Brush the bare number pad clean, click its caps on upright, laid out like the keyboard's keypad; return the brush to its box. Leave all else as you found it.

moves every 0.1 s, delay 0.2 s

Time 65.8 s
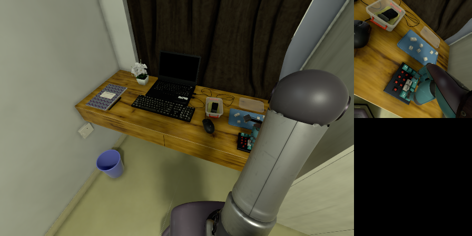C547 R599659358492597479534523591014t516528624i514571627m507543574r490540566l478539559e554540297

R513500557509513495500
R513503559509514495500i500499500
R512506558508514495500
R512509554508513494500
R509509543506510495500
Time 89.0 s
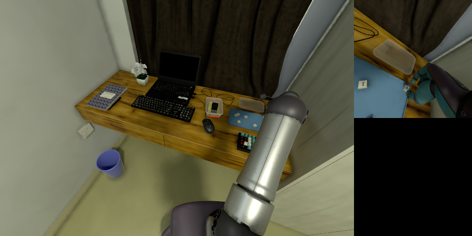C547 R641664409500600500541500591009t515529624i515563625m507544574r490540566l478539559e579575323

R499508500i500497500
R499504499t500497501i500504501m500500503r500500502l500500502
Rt500497501m500499503r500500502l500500502
Ri499507502m500500502r500500502
Ri499507502m500500501r500500502l500500501
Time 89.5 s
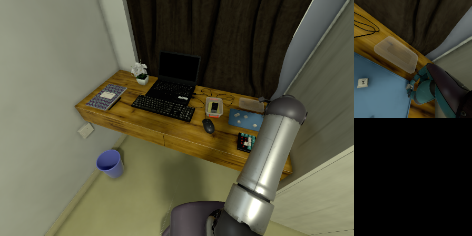C547 R641668410500600500541500591004t515532623i516558624m507544571r490540563l479539557e580577324

Ri498508502
Ri498509502r500500501
Ri498510502
Ri498511502
Ri498511502
R500501500500501500500i498511502
hold
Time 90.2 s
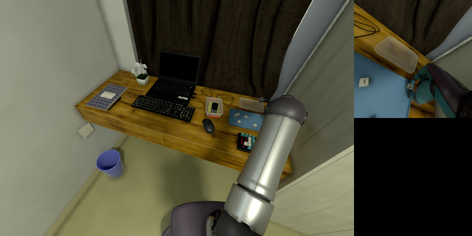C547 R641668410500600500541500591008t515530624i516561625m507543574r490540566l478539559e580577324

Rt500502501i499506502
R500502499500500500500t500504501i500498501
Rt500505500i501496500
Rt500506500i501494500
Rt500503500i500497500
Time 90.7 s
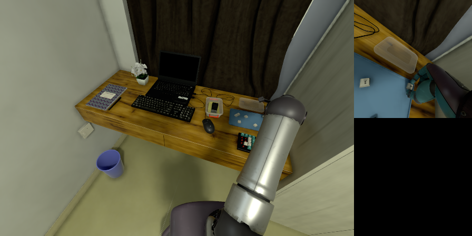C547 R641668410500600501541499591007t515531625i515562626m507543574r490540566l478539559e580577324

Rt500506498i500495498m500500499r500500499
Rt501507497i501494497m500500497r500500497l501500497
R500496499
R499490499m500500497r500500497
R497484497500498500500m500500497r500500497l500500498
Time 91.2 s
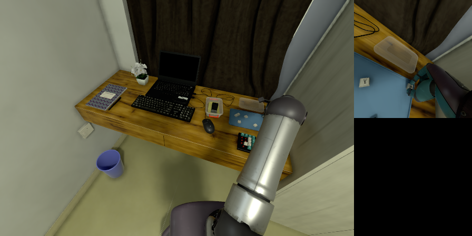C547 R641668410500600500541500591002t515534625i516559625m507543573r490540565l479539559e580577324

R493482493499494500500
R484483482498483501500t500506499m500500497r500501498l500501498
R471485470496471501500e510474473
R459486459494460501500
R451488452493452500500m500500498r500501498
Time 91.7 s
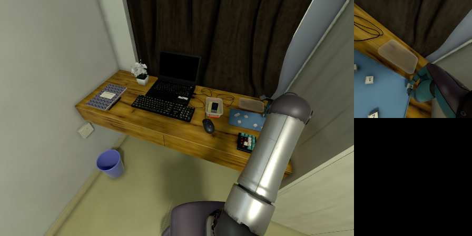C547 R638663407500600499533501594002t515534624i516559625m507544569r490540561l479540555e580572320

R447490448492448499500
R446493447492447499500
R445496446492447498500
R445498446493447497500
R448500447494449496500
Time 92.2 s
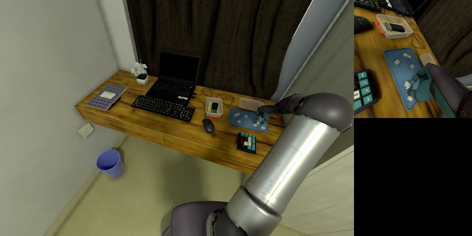C547 R618658386506599490464512593002t515534625i516559625m507544566r490541559l479540554e583559306

R451502451495453495500
R463503461496464496500
R475503475497476498500
R488502487498488499500
R495501494
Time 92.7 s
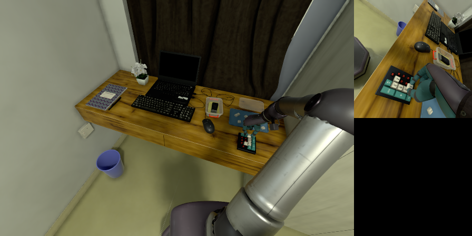C547 R597658364521597491413523543002t515534625i516559625m507544566r490541559l479540554e579550298

hold
hold
hold
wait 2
R500501500500502500500
R499503500500503500500
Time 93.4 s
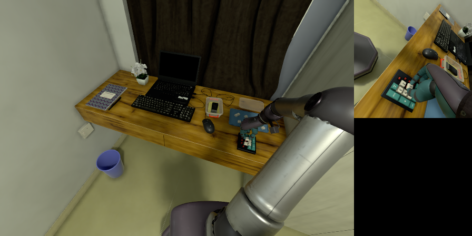C547 R594659361523597492409524533002t515534625i516559625m507544566r490541559l479540554e578549297

R499506500500504500500
R499507499500503500500
R499506499500502500500t502506498l500500499
R500505499
R500504499
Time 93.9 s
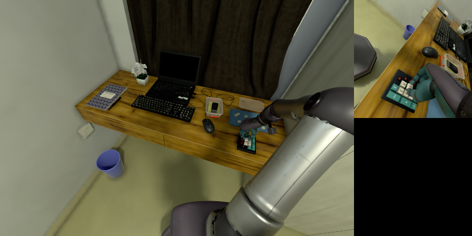C547 R594661361522597491410524537002t515534625i516559625m507544566r490541559l479540554e578549298

R500503499
hold
hold
hold
hold
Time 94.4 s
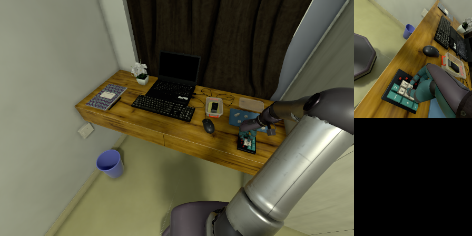C547 R594663361522597491411524538002t516534624i516558625m507544566r490541559l478540553e578550298

hold
Rt500503499i500498499
Rt500501500i500500501
Rt500498500i500502500
Rt500496500i500504500
Rt500496500i499505500
Rt500497500
Rt500497500
Ri500503500
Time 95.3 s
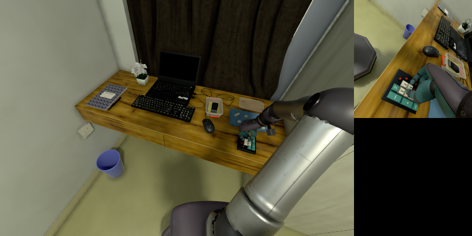C547 R594663361522597491411524538007t516531624i516561625m507544566r490541559l478540553e578550298

hold
Ri500503500
R500496499
R500490499500498500500t501500500
R505486498500497500500
R513487497500496500500m500500501r500500501l500500501
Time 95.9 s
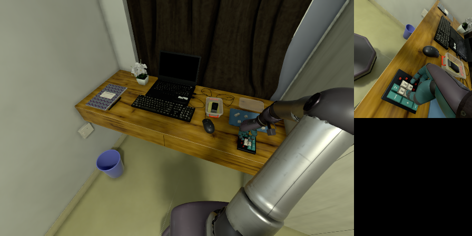C547 R594662361522597491411524537011t516528624i516564625m507544566r490541559l478540553e578550298

R516494496500496500500t499500500m500500504r500500503l500499503
R512504497m500500505r500500504l500499504
R505512498m499500505l501499504e504506507
R501515499t499500500m499499503
R499512499m500500502r499500502
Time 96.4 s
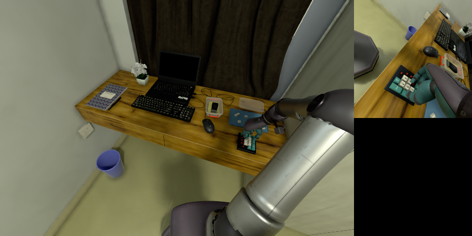C547 R598660360523597492409524533012t516528624i516565625m507543570r490541562l478539557e579550297

Ri499502501m500500502l500500501
Ri499505502r500500502l500500501
Ri498506503r500499501
Ri498508503r500499501
Ri498509503
Ri498510503
R503508498i498511503
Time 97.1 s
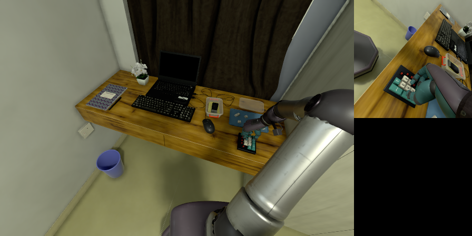C547 R598662361522597492408523533009t515528624i516560624m506543574r490540565l479539559e580551299

R503503498i498512503
R503495498i498513502
R502491501500500500500i498513502
R500491506501499501500i498511501
R500493518501496503500i499504500
R500495535502493506500i501496499
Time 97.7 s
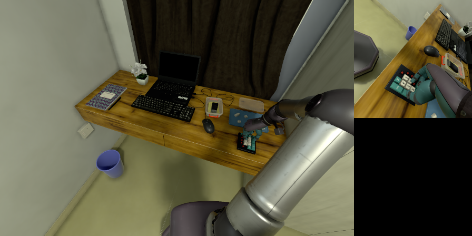C547 R598660361522597492408524533014t515528624i514570627m506543574r490540565l479539559e580551298

R501497552503490509500i501492499r500500501
R501500563503488511500i501493499
R501505565503487511500
R501509562502487511500i500498499
R501510550502490509500
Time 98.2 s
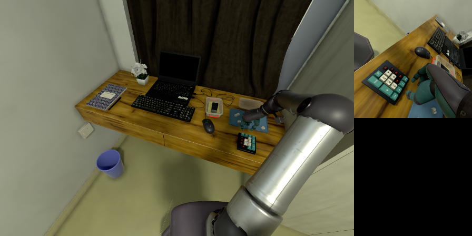C547 R598658378513599497403513522013t515528624i515568626m506543574r490540566l479539559e586562308

R500509533501493506500i500499500
R499505517501497503500
R499502507
hold
hold
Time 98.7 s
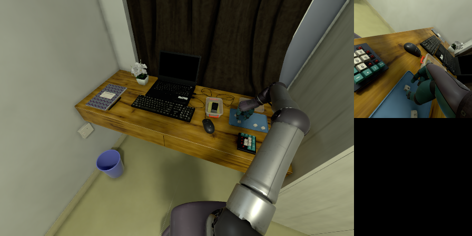C547 R598662398500600500400500508012t515528624i515566625m506543574r490540566l479539559e589588323

hold
hold
R499503499500499500500
R499507498
R499511498
R499512498
